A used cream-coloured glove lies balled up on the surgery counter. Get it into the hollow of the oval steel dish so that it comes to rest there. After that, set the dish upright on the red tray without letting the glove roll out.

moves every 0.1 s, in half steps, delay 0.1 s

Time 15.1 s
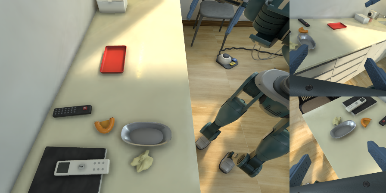C556 R543567359459567439412487545110e582569453 L597584279430525566569499573110e685626236

hold
R494508492
R488518479
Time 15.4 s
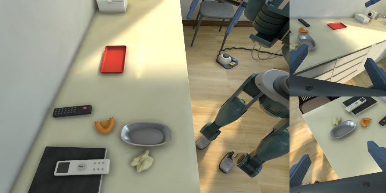C556 R543567358458567439412487545110e582569453 L597584279430525566569499573110e685626236

R475534461503498498500
R462550443504498495500
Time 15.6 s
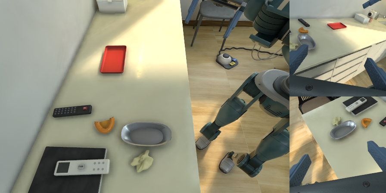C556 R541569356459568439412487545110e581569453 L597584279430525566569499573110e685626236

R456562431505498494500
R454566427507498493500
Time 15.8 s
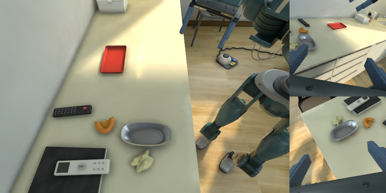C556 R536575349461570440411488544110e575567450 L597584279430525566569499573110e685626236

R451566424507498493500
R450568423507498493500
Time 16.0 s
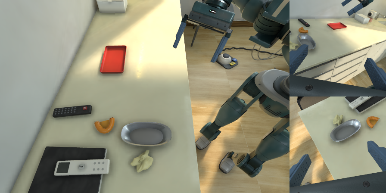C556 R532582341463573442410489543110e565566445 L597584279430525566569499573110e685626236

R451568424507498493500
R450568425507498493500
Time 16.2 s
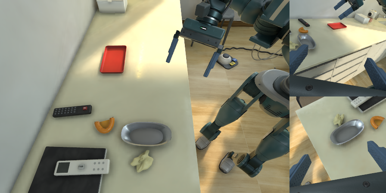C556 R526589333466575444410490542110e554569438 L597584279430525566569499573110e685626236

R450568425507498493500
R450568425509498491500e440542415
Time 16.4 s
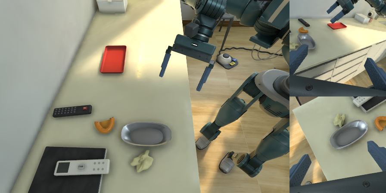C556 R521596325468578445409492541110e545573429 L597584279430525566569499573110e685626236

R449566424509498491500
R449566424508498494500
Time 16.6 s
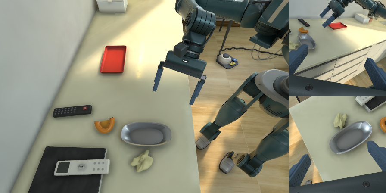C556 R516603317472580448408494540110e539578420 L597584279430525566569499573110e685626236

R450568425508498494500
R450568425508498494500
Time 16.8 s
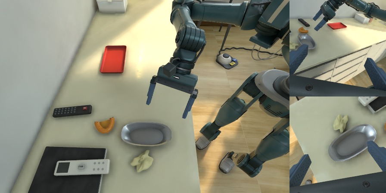C556 R511610309474583450408494538110e534582411 L597584279430525566569499573110e685626236

R450568425507498493500
R451572427507498493500
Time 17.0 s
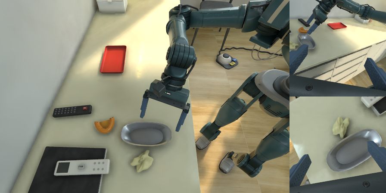C556 R506617301477585452407496537110e531586402 L597584279430525566569499573110e685626236

R454578432508498494500
R459584436508498494500
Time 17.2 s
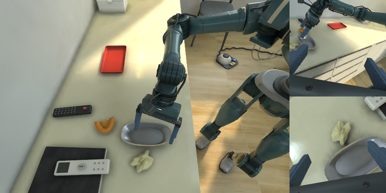C556 R501625294480587455407498536110e530590393 L597584279430525566569499573110e685626236

R466584445508498494500
R474580457507498495500
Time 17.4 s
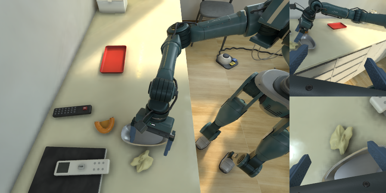C556 R497634287483589457406499535110e529593384 L597584279430525566569499573110e685626236

R484564470503500498500
R490546483
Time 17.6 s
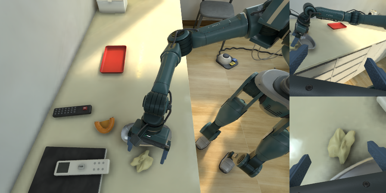C556 R495642283485590459406500535110e530596377 L597584279430525566569499573110e685626236

R494526492
hold
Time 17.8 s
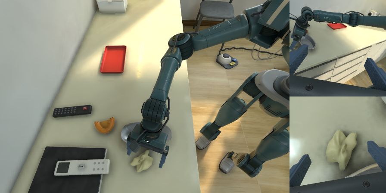C556 R494646281485590459406500535110e531598374 L597584279430525566569499573110e685626236

hold
R500500500
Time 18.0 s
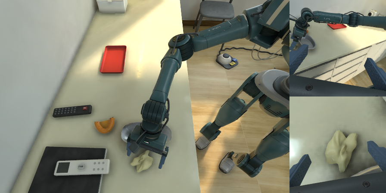C556 R494647281484590459406500535110e531598373 L597584279430525566569499573110e685626236

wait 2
R497504500
R497508500499500498500
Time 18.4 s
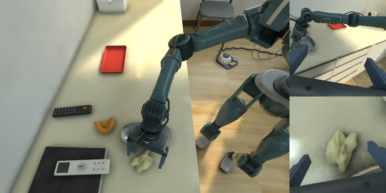C556 R494647281484590459406500535110e531598373 L597584279430525566569499573110e685626236

R497512500
R496512498
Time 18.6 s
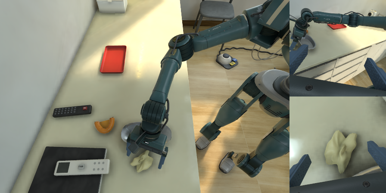C556 R494648281485590459406500535110e531599373 L597584279430525566569499573110e685626236

R496512498
R497512500500500500484
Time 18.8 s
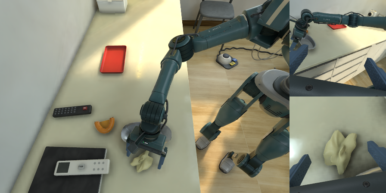C556 R493649281485590459406500535110e531599373 L597584279430525566569499573110e685626236

R497512500
R500512500
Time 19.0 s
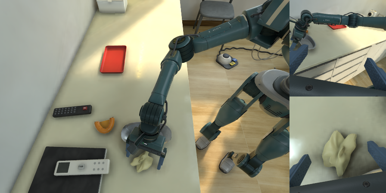C556 R493650281485590459406500535110e532600372 L597584279430525566569499573110e685626236

R500512500
R500512500
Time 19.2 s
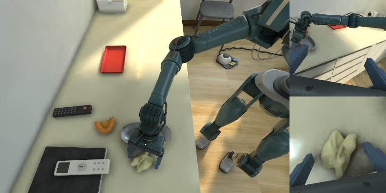C556 R493652281485590459406500535094e532600372 L597584279430525566569499573110e685626236

R498512501
R500500500
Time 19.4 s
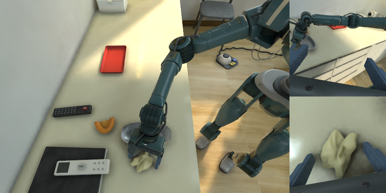C556 R493652281485590459406500535094e532600372 L597584279430525566569499573110e685626236

hold
hold
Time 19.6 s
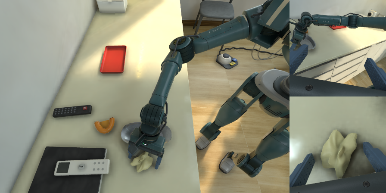C556 R493652281484590459406500535094e532600372 L597584279430525566569499573110e685626236

hold
hold
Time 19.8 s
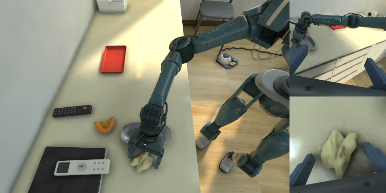C556 R493652281485590459406500535094e532600372 L597584279430525566569499573110e685626236

hold
R497500500500500500460
R497500500500500500460
R500500500500500500460
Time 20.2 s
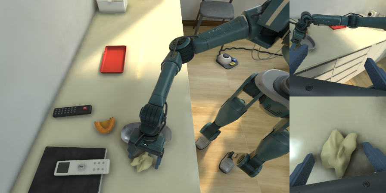C556 R493652281485590459406500535094e532600372 L597584279430525566569499573110e685626236

R502500499500500500460
R500502500500500500460
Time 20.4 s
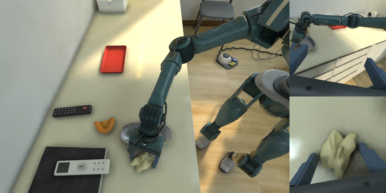C556 R493652281485590459406500535076e532600372 L597584279430525566569499573110e685626236

R500500500500500500460
R500500500500500500490
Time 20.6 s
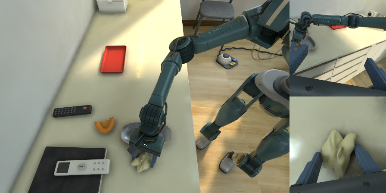C556 R492652281485590459406500535058e532600372 L597584279430525566569499573110e685626236

R500500500500500500490
R498500501500500500490
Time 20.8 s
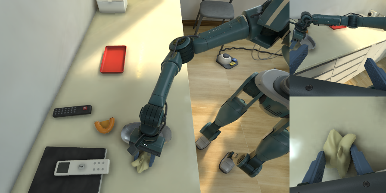C556 R493652281485590459406500535049e532600372 L597584279430525566569499573110e685626236

R500500500500500500490
R500500500500500500490
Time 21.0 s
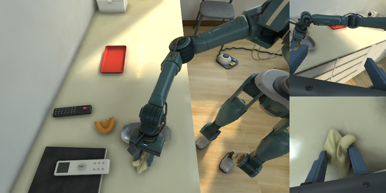C556 R493652281485590459406500535040e532600372 L597584279430525566569499573110e685626236

R500500500500500500490
R500500500500500500490
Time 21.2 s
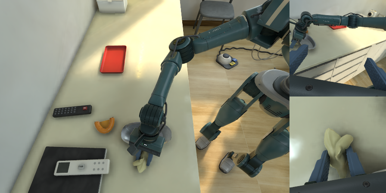C556 R493652281485590459406500535027e532600372 L597584279430525566569499573110e685626236

R500500500500500500490
R500500500500500500490
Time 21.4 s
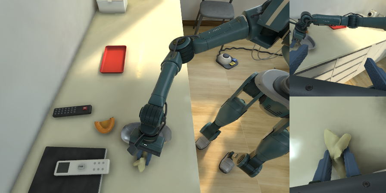C556 R493652281485590459406500535021e532600372 L597584279430525566569499573110e685626236

hold
hold
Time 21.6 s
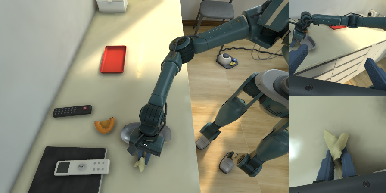C556 R493652281485590459406500535013e532600372 L597584279430525566569499573110e685626236

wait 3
R500484500
R500464503
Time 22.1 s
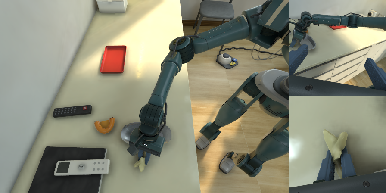C556 R493652281485590459406500535013e532600372 L597584279430525566569499573110e685626236

R499440516504500502500
R500430532506502505500
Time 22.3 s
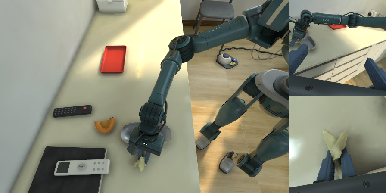C556 R492649281485590459406500535013e531599372 L597584279430525566569499573110e685626236

R501440560507502507500
R500464583507502507500
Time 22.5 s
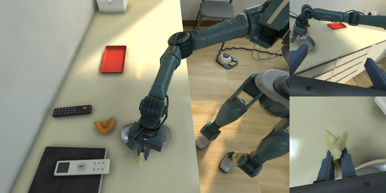C556 R493641284483590461407498536013e530596375 L597584279430525567569499573110e685626236

R501486588509502506500
R503500577508502504500
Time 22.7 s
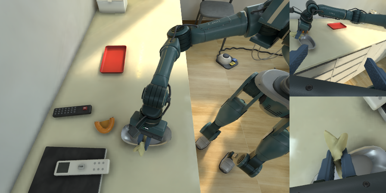C556 R493637293480591463407494536013e529594383 L597584279430525567569499573110e685626236

R502508555505502504500
R500512534
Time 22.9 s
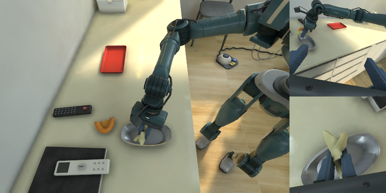C556 R493637301478591466407491537013e530592390 L597584279430525567569499573110e685626236

R500510514
hold
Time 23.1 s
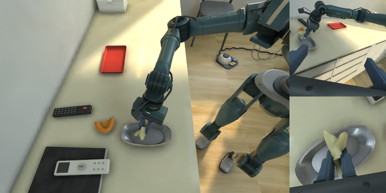C556 R493638305477592467408490537013e530592394 L597584279430525567569499573110e685626236

R500500500
hold
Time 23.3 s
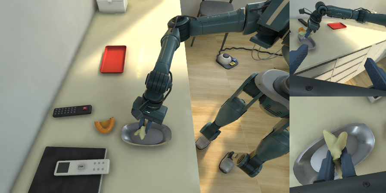C556 R493638306477592467408490537013e531592394 L597584279430525567569499573110e685626236

R498502501
R498514501
R498528501
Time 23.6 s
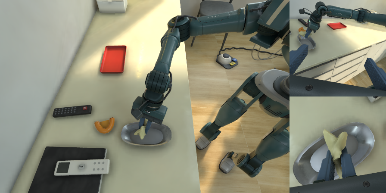C556 R493639306477592467408490537013e531592394 L597584279430525566569499573110e685626236

R497540502
R497544502
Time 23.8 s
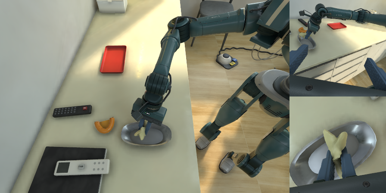C556 R492642306477592467408490537013e531593394 L597584279430525566569499573110e685626236

R498538501
R498528501500500500540
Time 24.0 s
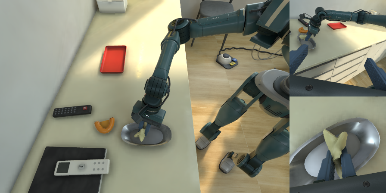C556 R492647306477592467408490537013e531595394 L597584279430525566569499573110e685626236

R498514501500500500540
R500504500500500500540
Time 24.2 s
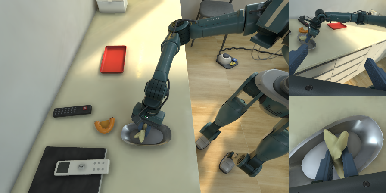C556 R492649306477592467408490537022e532596394 L597584279430525566569499573110e685626236

R500500500500500500540
R500500500500500500540
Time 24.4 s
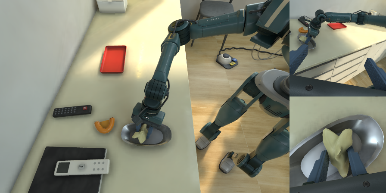C556 R492650306477592467408490537044e532596394 L597584279430525566569499573110e685626236

R500500500500500500540
hold
